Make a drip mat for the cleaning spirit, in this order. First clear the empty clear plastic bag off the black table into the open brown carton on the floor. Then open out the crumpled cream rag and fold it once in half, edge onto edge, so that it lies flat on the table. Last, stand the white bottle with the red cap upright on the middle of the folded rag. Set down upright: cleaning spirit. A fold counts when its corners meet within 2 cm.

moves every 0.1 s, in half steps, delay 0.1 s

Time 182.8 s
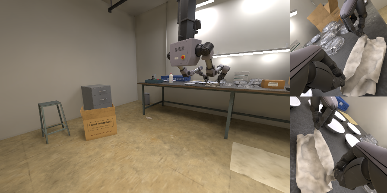C512 R766542664502600508518492598000t517552620i522560627m505546621r488543556l472540551e695507595 L740542702519598497404519518000t514457625i521449626m505454624r488457555l472460550e645510660

R473524476492500501500 L477524473
R478522481492500501500 L481522475
R483522488494500501500 L488522480
R489520495496500501500 L496522487
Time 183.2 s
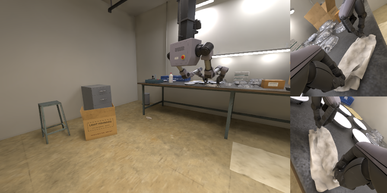C512 R761547659501600502519498598000t517552620i522560627m505546621r488543556l472540551e690511594 L736547696518598497403518518000t514457625i521449626m505454624r488457555l472460550e642514655

R496520500 L501520490502500502500
R500516502 L505516493
R502512502498500500500 L507510495
R502506502 L506506499
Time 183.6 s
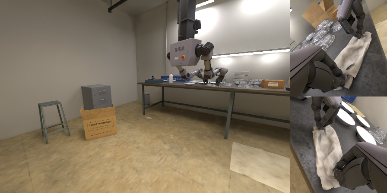C512 R760551659500600500519500598000t517552620i522560627m505546621r488543556l472540551e690511594 L736551694517599497403517518000t514457625i521449626m505454624r488457555l472460550e642514653

hold
R500502500
hold
R500500500
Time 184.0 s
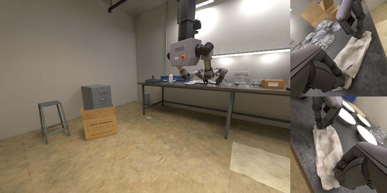C512 R760552659500600500519500598000t517552620i522560627m505546621r488543556l472540551e690511594 L737551694517599497403517518000t514457625i521449626m505454624r488457555l472460550e643514653

hold
R500498500502500500500 L500500500500500498500
R498498498508500499500 L498498498499500494500
R497498494514500498500 L496496498497500490500
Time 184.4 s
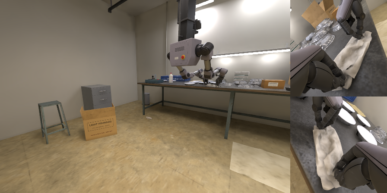C512 R760551659500600500519500598000t517552620i522560627m505546621r488543556l472540551e690511594 L737551694517598497403517518000t514457625i521449626m505454624r488457555l472460550e642514653

R493498491523500497500 L494494499496500485500
R493496489531500494500 L492494499497500479500
R492498487533500494500 L492498499495500477500
R490502485533500494500 L492504497495500477500
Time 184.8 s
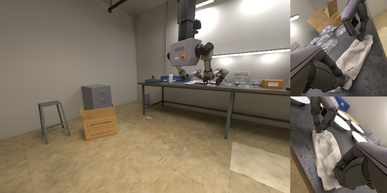C512 R759550658503599516519484597000t517552620i522560627m505546621r488543556l472540551e686517587 L736550694528596495406528517000t514457625i521449626m505454624r488457555l472460550e638518653

R492504487531500494500 L494504499495500479500
R493506491527500495500 L496504500496500483500
R497512496516500498500 L498508502499500490500
R498516498 L500508500
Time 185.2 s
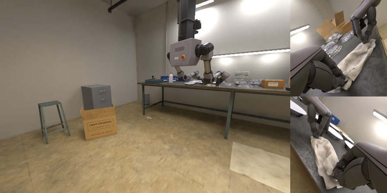C512 R757551656508592539518460590000t517552620i522560627m505546621r488543556l472540551e682524576 L735551693542590492411543516000t514457625i521449626m505454624r488457555l472460550e631522653

R502516500502500500500 L500508500500500498500
R502512500 L500506500
hold
hold
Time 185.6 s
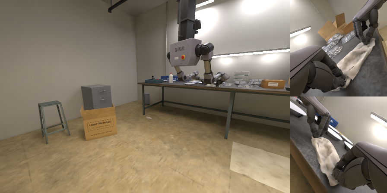C512 R757554656508591540518459590000t517552620i522560627m505546621r488543556l472540551e682524575 L735552693544590492412544516000t514457625i521449626m505454624r488457555l472460550e631522653

hold
R500502500
L500502500
R498502500 L500504500
R500502500
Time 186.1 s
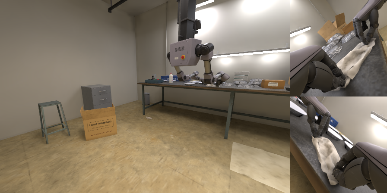C512 R757554656508591540518459590000t517552620i522560627m505546621r488543556l472540551e682524575 L735553693543590492412544516000t514457625i521449626m505454624r488457555l472460550e631522653

R500504500 L500502500
L500502500
L498504502
L495504507
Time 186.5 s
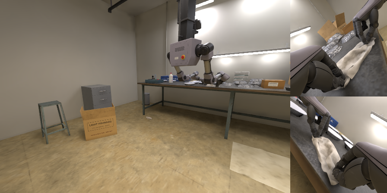C512 R757554656508591540518459590000t517552620i522560627m505546621r488543556l472540551e682524575 L735553694544590492412544516000t514457625i521449626m505454624r488457555l472460550e631522653

L491504511
R498504500 L491504511
R498504500 L491504511
L491504511
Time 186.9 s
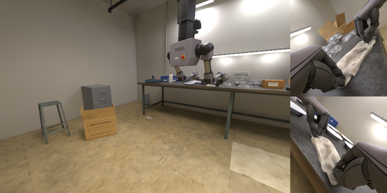C512 R757554656508591540518459590000t517552620i522560627m505546621r488543556l472540551e682524575 L734553695544590492412544516000t514457625i521449626m505454624r488457555l472460550e630522655

L489504511
L489504511
L491504509
hold
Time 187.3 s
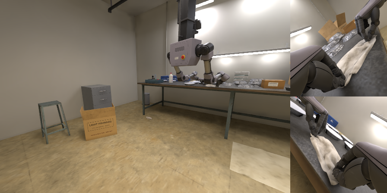C512 R757554656508591540518459590000t517552620i522560627m505546621r488543556l472540551e682524575 L732553698544590492412544516000t514457625i521449626m505454624r488457555l472460550e628523656

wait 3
L498504500500500502500
R498502502494500501500 L498502500501500508500
R500500504486500502500 L500502498502500516500
R500498504477500505500 L502498498505500525500
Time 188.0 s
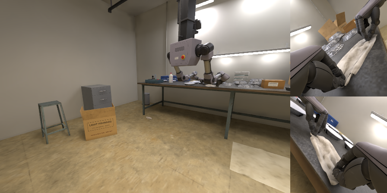C512 R757554656508592537518462591000t517552620i522560627m505546621r488543556l472540551e682523577 L732553698540591492410541516000t514457625i521449626m505454624r488457555l472460550e630522657

R499494506471500506500 L504496499506500533500t506461478i498524488m500516490
R500494504471500506500t502514492i498479491m500495497r500499502l500499502 L506494499506500535500t504471485i499517492m500510493r500501503l500500502
R500494504473500505500t499499501i499488496m500503502r500499505l500499504 L506494499506500531500t502486494i499509496m500502498r500501505l500501504
R500494500479500503500t498484504i500498498m500512504r500498509l501498507 L500496498505500521500t501502499i500496500m500492501r500504507l501503506
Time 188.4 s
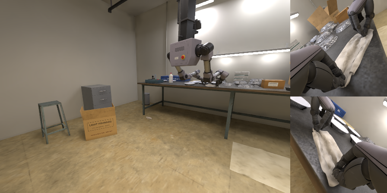C512 R757554656503598519519481596000t517552619i522560627m505546621r488542557l472539552e684519585 L732553698519598496403519517000t514457624i521448626m505454624r488458557l472460552e640516656

R500496498486500502500t498485505i500495498m500510505r500498507 L496498500502500514500t501501500i500500499m500494502r500502507l501502506
R499500496490500501500t497478506i500497498m500516505r500499505l500499504 L496498500501500510500t500505500i500498499m500490502r500501506l500501505
R498498498492500501500t498487503i500499499m500508502 L498498500501500508500t500504501r500499503
R500498498492500501500t499492501i500505500m500505500 L498500500501500508500t500507500i500495499m500494500
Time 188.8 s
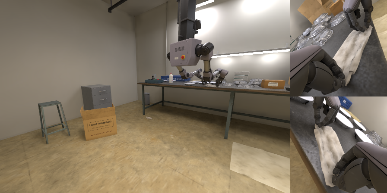C512 R757553655502600509519491598009t515535625i521557625m505560626r489540566l473538559e685517588 L731552698508600498402509518000t515460624i521446625m505445625r489460566l473463559e642514656

R500500496492500501500t500499500i500502501m500499500 L496500500501500508500t500503500i500498500m500499500
R499500496492500501500t500499499i500505500m500502499 L496500501503500506500t500504500i500495501m500497500
R498498498494500503500t501501499i500501500m500500499 L496498501503500506500t500502500i500497501m500498500
R500490500494500501500t500497500i500505500m500504500 L498492502501500506500t500505500i500495500m500495500
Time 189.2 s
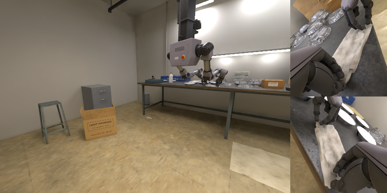C512 R757553654501600503520497598016t515531625i522562625m505562625r489540566l473538559e686515590 L730552698503600499402503518009t515465624i521441625m505441625r489460566l473463560e644513655

R500480500t500494500i501506500m500506500 L500482500499500506500t500507500i501493500m500493500
R500466500 L500466500500500502500t500508500i501492500m500492500
R499454496502500500500 L496452500500500498500
R499442490506500501500 L490442501499500494500
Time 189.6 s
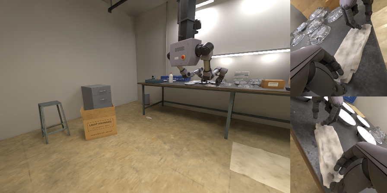C512 R757549654501600501520499598026t515526624i522567625m505567625r489540566l473538559e686515591 L730548698500600499402500518023t515472624i522434625m505434625r489460566l473463560e645512656

R498436484508500499500 L486436502499500492500
R496448483506500499500 L485448504499500494500
R496464487504500500500 L488464502499500496500
R499480494 L494480501
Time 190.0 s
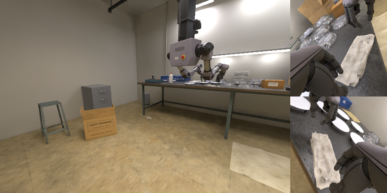C512 R756536652501600505520494598028t515525624i522568625m505568625r489540566l473538559e686515590 L728536698505600499402505517028t515474624i522431625m505432625r489460566l473463560e644512656

R500492498502500500500
L500500500
hold
hold
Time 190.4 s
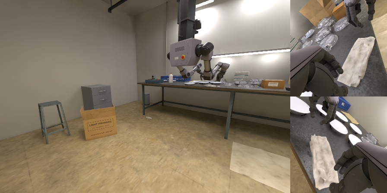C512 R756534651501600507520493598028t515525624i522568625m505568625r489540566l473538559e687515590 L727533699506600499402506517028t515475624i522431625m505432625r489460566l473463560e644512656

Lt515495500i501490501m500495502r500500501
Lt539477493i503464497m500476504r500501516l500500506
Lt548457477i506439482m500443496r499475548l499493527
Lt533444462i506444474m500432482r494423546l492457543
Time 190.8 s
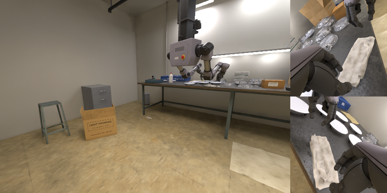C512 R756534651501600507520493598028t515525624i522568625m505568625r489540566l473538559e687515590 L727533699506600499402506517037t545461622i525406625m505414629r489462578l473463564e644512656

Lt500444458i504466477m500448475r492403514l484422521
Lt487464473m500478485r493430486l484426494
Lt492487491i501495495m500490491l493467487
Lt496499502i500502502m500505504r499491492l498493494
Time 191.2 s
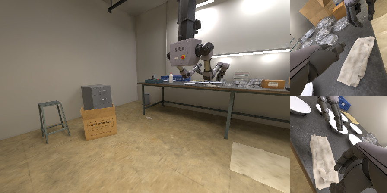C512 R756534651501600507520493598028t515525624i522568625m505568625r489540566l473538559e687515590 L727533699506600499402506517029t560399576i530359599m505352607r481364606l457384592e644512656

Lt495507510i499509509m500552521r502522513l502508506
Lt487513514i497522518m500599500r507577511l509543513
Lt480518514i497525518m500592456r508599472l516576490
Lt481515508m500551442r505567443l513566458
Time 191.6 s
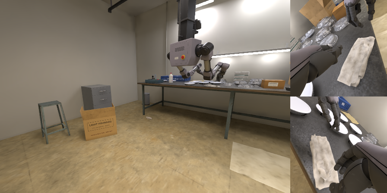C512 R756534651501600507520493598028t515525624i522568625m505568625r489540566l473538559e687515590 L727533699506600499402506517000t550409589i528375613m505433618r486419620l464415604e644512656

Lt487507501i499510505r501521448
Lt495505502i500505502m500501489l500504474
Lt497503502m500499494r500499494
Ri500501500 Li500501500m500499495r500500499l500499496
